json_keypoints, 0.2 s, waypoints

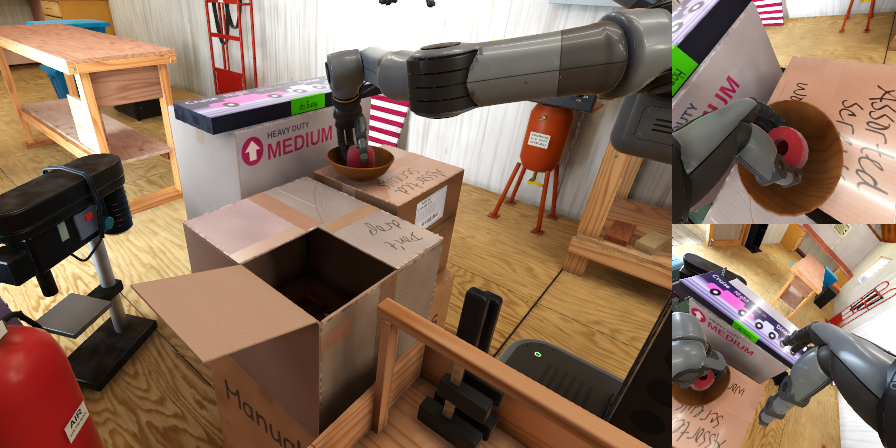R 601 72 1165, 0 0 -100, 100 0 0, 96, tips 17 -13 122, 29 106 124, 6 107 125, -18 107 121. L 615 186 826, -36 3 -93, -73 62 30, 63, tips 16 -7 124, 27 -86 125, 6 -88 125, -16 -82 121. Camera 0 955 1200, 58 -64 -50, -73 -68 2
{"right": {"points": [600.6, 72.0, 1284.7, 542.8, 72.1, 1164.6, 658.8, 72.0, 1164.8], "thumb": [16.8, -12.7, 121.9], "index": [29.1, 105.9, 123.5], "middle": [5.6, 107.0, 124.6], "ring": [-18.0, 106.8, 121.1]}, "left": {"points": [658.3, 182.2, 938.1, 584.9, 211.9, 838.7, 645.5, 160.5, 813.6], "thumb": [15.9, -7.1, 123.6], "index": [27.1, -85.9, 125.1], "middle": [5.6, -88.0, 124.6], "ring": [-15.7, -82.2, 121.5]}}

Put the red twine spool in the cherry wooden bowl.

{"right": {"points": [602.3, 72.8, 1283.9, 544.3, 72.8, 1163.9, 660.3, 72.7, 1163.9]}, "left": {"points": [658.1, 183.2, 931.9, 589.4, 208.3, 830.8, 639.0, 166.1, 809.8], "thumb": [16.8, -20.0, 123.2], "index": [26.7, -79.9, 125.1], "middle": [5.6, -82.9, 124.4], "ring": [-16.0, -82.0, 121.4]}}
